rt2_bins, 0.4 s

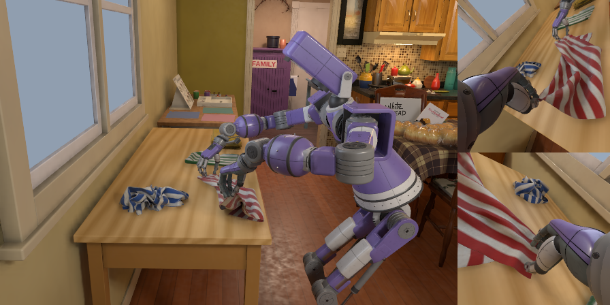R 581 -286 822, 3 3 -100, 78 62 5, 41, tips 15 20 124, 21 75 125, 4 77 125, -13 74 122. L 486 206 933, 7 -6 -100, -71 70 -9, 0, tips 15 -45 122, 21 -57 125, 4 -52 123, -13 -51 121. Base. Camera 517 1385 1450, -1 -95 -30, -100 1 2

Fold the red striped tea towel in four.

0 129 126 120 130 125 128 139 127 125 128 128 129 128 128 128 128 128 130 128 128 128 128 128 128 128 255 128 128 128 128 128 128 128 128 128 128 128 128 128 128 128
